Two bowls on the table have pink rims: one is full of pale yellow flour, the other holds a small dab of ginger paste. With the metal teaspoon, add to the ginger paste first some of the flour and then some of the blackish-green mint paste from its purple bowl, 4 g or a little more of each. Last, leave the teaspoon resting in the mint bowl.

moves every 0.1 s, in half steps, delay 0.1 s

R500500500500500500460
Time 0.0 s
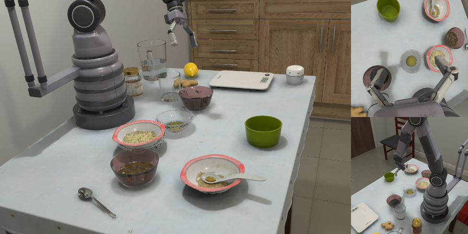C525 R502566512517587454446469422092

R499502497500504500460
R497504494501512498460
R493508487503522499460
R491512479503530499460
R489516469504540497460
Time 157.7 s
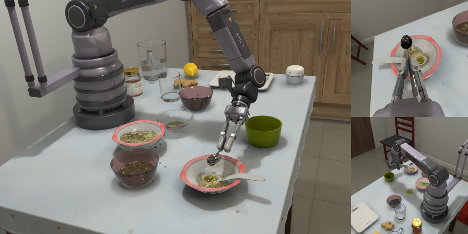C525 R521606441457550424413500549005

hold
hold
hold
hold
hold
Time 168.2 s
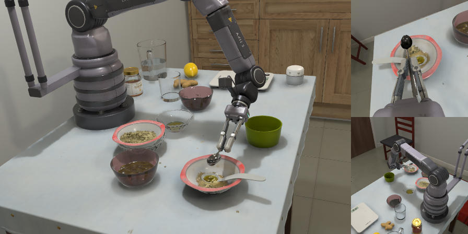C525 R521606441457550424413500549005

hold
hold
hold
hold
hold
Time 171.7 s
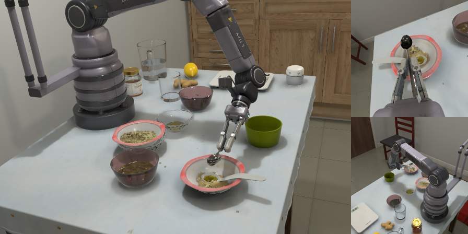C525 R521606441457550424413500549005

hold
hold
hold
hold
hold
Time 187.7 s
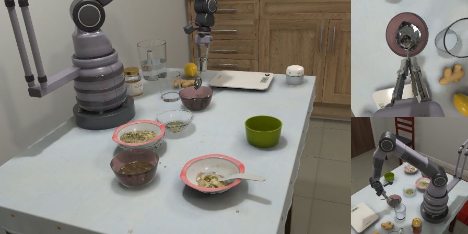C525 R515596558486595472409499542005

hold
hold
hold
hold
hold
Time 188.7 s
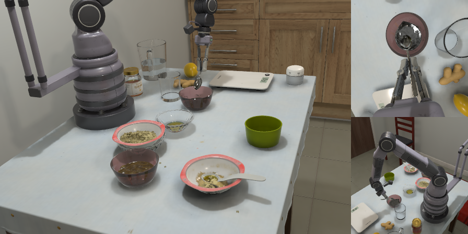C525 R515596558486595472409499542005

hold
hold
hold
hold
hold
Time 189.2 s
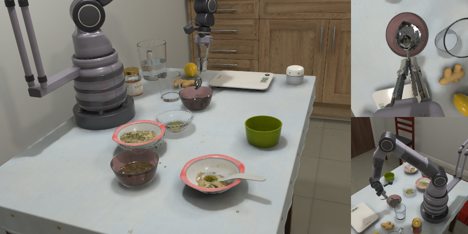C525 R515596558486595472409499542005

hold
hold
hold
hold
hold
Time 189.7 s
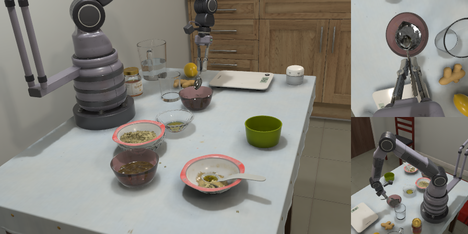C525 R515596558486595472409499542005

R497508496509500496500
R496518491519500490500
R494530490522500489500
R495538493518500492500
R497542494
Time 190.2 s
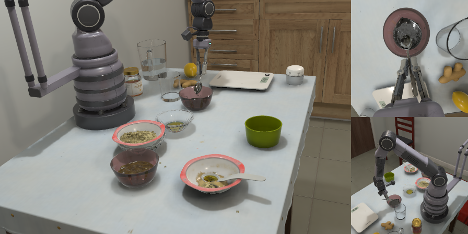C525 R514600556492598483409500542005

R497538494503500499500
R498528495497500501500
R497518494491500504500
R492522482469500515500
R488526473447500526500
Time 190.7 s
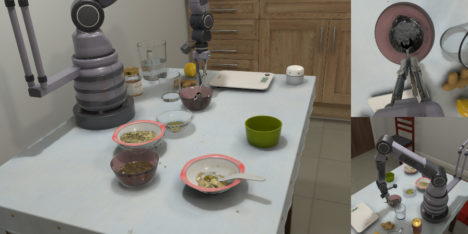C525 R513609554491598482409499542005

R492508482435500531500
R498484499431500531500
R502476513435498528500
R504482518444496524500
R505490503464498517500
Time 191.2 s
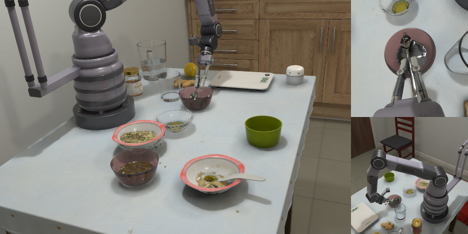C525 R512608552470570435409500542005

R503494481481502510500
R505494457488504505500
R506494439490504506500
R506492419490504506500
R505492403491504504500
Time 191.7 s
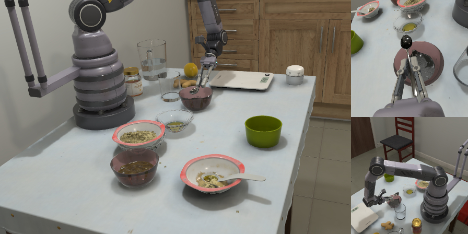C525 R514606546463552423410500543005

R508494393494504503500
R508498388496502503500
R509500384497502501500
R508500386
R508500386500502500500
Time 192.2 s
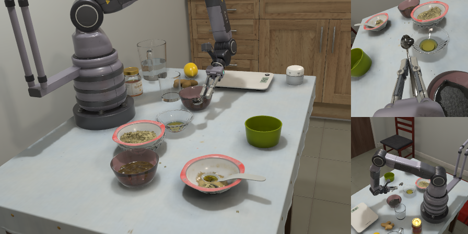C525 R516605514459547422411499546005

R508498386500502500500
R508498386500502500500
R508500386500502500500
R508500386
R508500386
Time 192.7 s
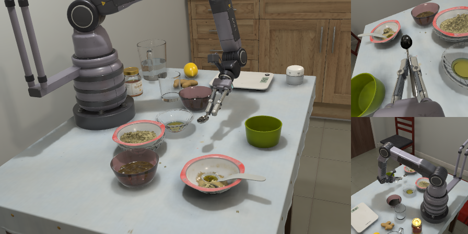C525 R518605486457547423412499548005

R508500388
R507500392
R505500395499500497500
R506500405500500496500
R505500423502500496500
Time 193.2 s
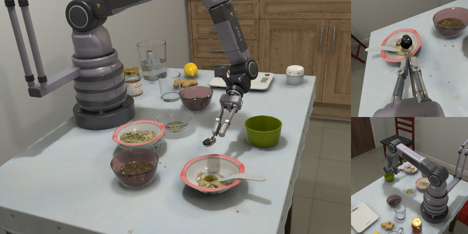C525 R520605457457547423413500549005

R503502440
R502502458503500499500
R502500471
R502500488
hold
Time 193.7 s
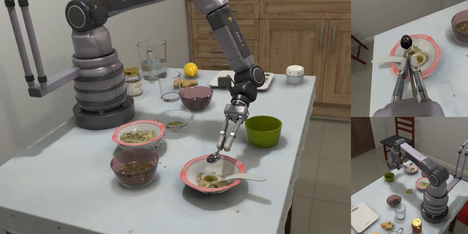C525 R521606442458550424413500549005

hold
hold
hold
hold
hold
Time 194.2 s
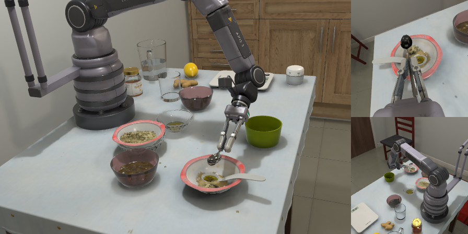C525 R521606441458550424413500549005

hold
hold
hold
hold
hold
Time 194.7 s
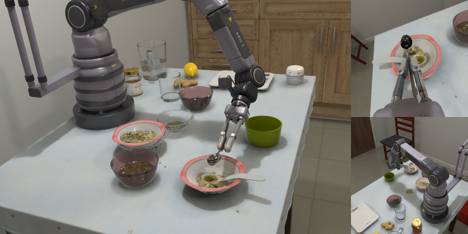C525 R521606441458550424413500549005

hold
hold
hold
hold
hold
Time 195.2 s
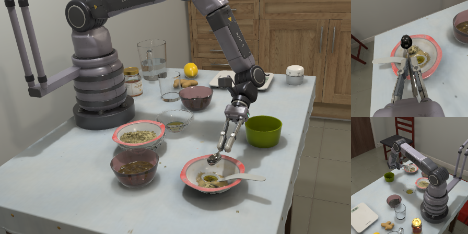C525 R521606441458550424413500549005

hold
hold
hold
hold
hold
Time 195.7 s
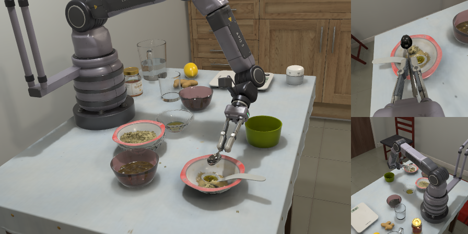C525 R521606441458550424413500549005

hold
hold
hold
hold
hold
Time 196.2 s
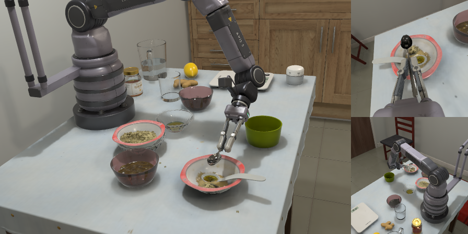C525 R521606441458550424413500549005

hold
hold
hold
hold
hold
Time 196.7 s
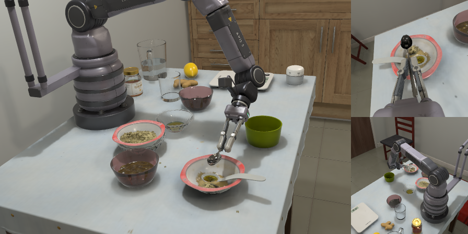C525 R521606441458550424413500549005

hold
hold
hold
hold
hold
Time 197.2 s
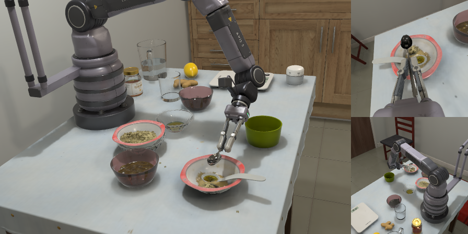C525 R521606441458550424413500549005

hold
hold
hold
hold
hold
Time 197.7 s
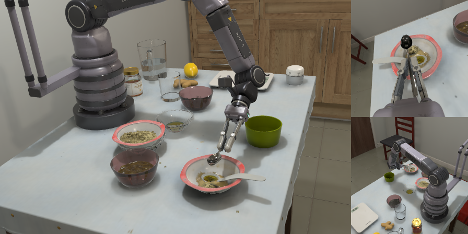C525 R521606441458550424413500549005

hold
hold
hold
hold
hold
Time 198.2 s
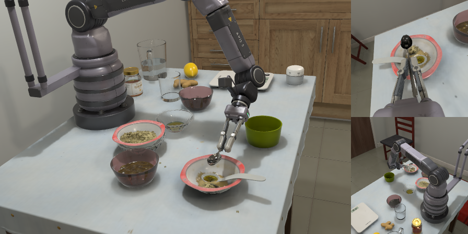C525 R521606441458550424413500549005

hold
hold
hold
hold
hold
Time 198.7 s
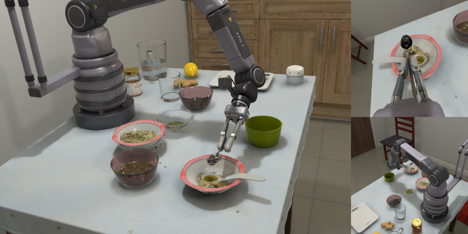C525 R521606441458550424413500549005

hold
hold
hold
hold
hold
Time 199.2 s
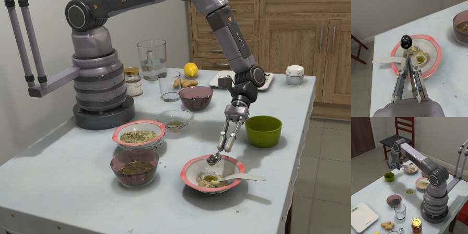C525 R521606441458550424413500549005

hold
hold
hold
hold
hold
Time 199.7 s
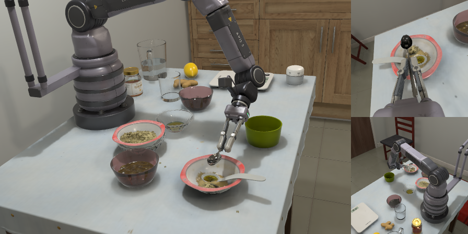C525 R521606441458550424413500549005

R501498498508504498500
R503496499516506495500
R504492497526506489500
R502492496536506483500
R499488493547504476500
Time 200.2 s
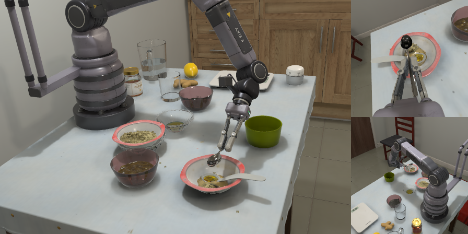C525 R521605441457560432414498552005

R497486489554502472500
R492482485554502468500
R488482480552502467500
R484482475550504466500
R483484473548506467500
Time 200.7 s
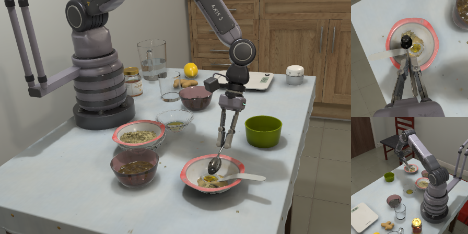C525 R519601437479594474415495553005

R481486467549506468500
R478486465552502467500
R476488464551498464500
R475492466547498464500
R477496471538496468500
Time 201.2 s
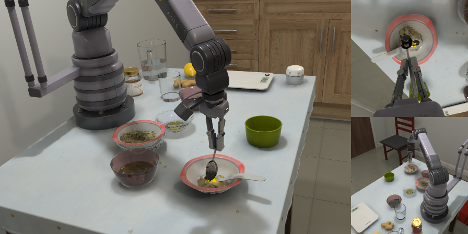C525 R515597429506599516416496554005

R482498479530494475500
R487498486519494483500
R492500493510494490500
R497500496505496496500
hold
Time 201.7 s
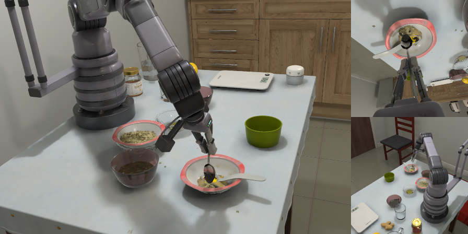C525 R511596424524589539413502550005

R503500504496502503500
R505500507491506509500
R511498513482506515500
R517498519474506522500
R522500526463504530500
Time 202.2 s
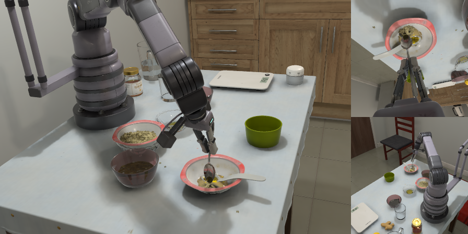C525 R512596425520592533415500552005

R526504532454502534500
R525506534451500535500
R522510535450498534500
R520514534451496532500
R518516530451494532500
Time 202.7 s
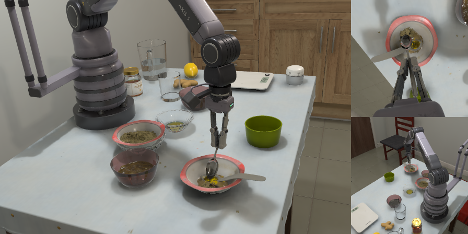C525 R517598433491599493416496554005

R516518525451496535500
R514520524450498534500
R511520526447500530500
R508516532450500525500
R503508549455498519500
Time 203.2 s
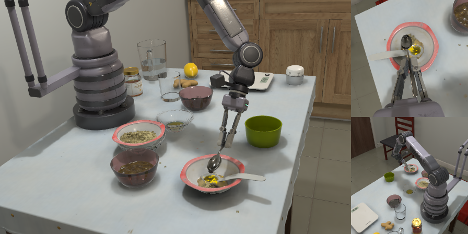C525 R521603441464579450415495553005

R500502571465496515500
R497496597476494510500
R496496612485494506500
R495496622492494502500
R493498626497494501500
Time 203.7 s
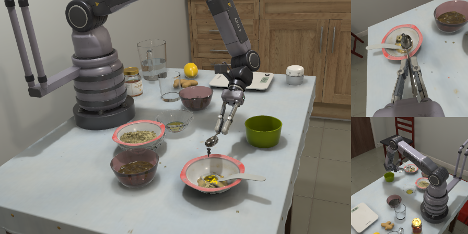C525 R521603465459555427413500549005

R494500629
R495500630503498499500
R496498625505498498500
R496496625508500498500
R496494625512500495500
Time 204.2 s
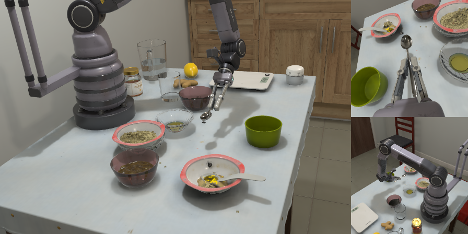C525 R519603499463556426411500545005

R497492626515498494500
R496492625517498493500
R496490625521498491500
R494488620525498488500
R494486611529498488500
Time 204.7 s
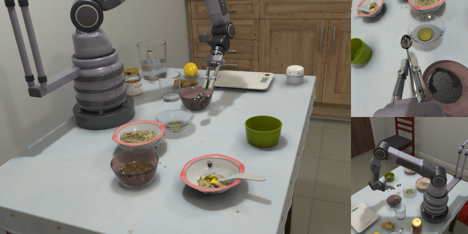C525 R517600532468569435410500544005

R496486600535498485500
R495486584539500483500
R495488563539500483500
R496490545536500483500
R496494528530500487500
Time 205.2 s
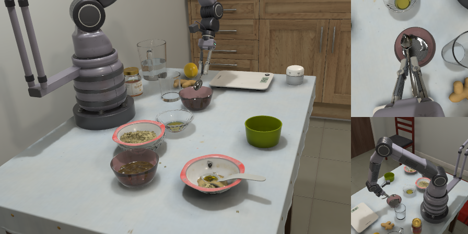C525 R515597554481590460409499543005

R498496517521500491500
R498496508510500494500
R499498502
hold
hold
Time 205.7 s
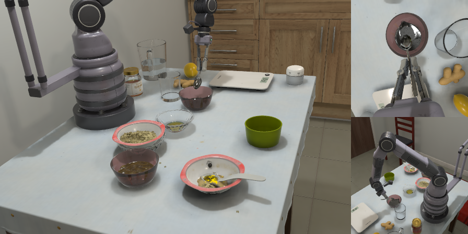C525 R515596558486595472409500542005

hold
hold
hold
hold
hold
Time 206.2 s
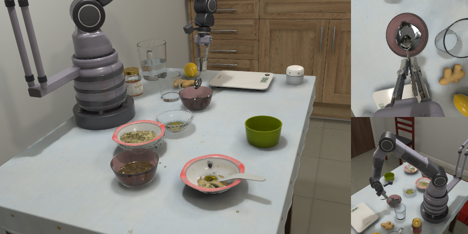C525 R515596558486595472409500542005

hold
hold
hold
hold
hold
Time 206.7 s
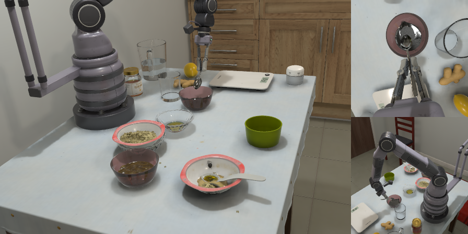C525 R515596558486595472409500542005

hold
hold
hold
hold
hold
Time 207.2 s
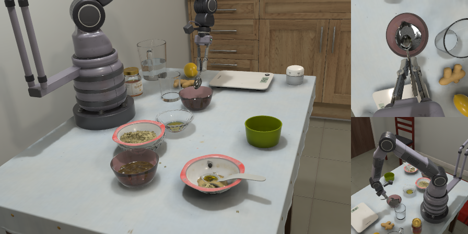C525 R515596558486595472409500542005

hold
hold
hold
hold
hold
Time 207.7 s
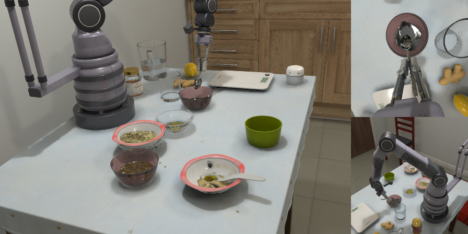C525 R515596558486595472409500542005

hold
hold
hold
hold
hold
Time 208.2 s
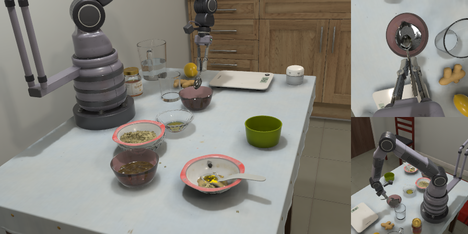C525 R515596558486595472409500542005

hold
hold
hold
hold
hold
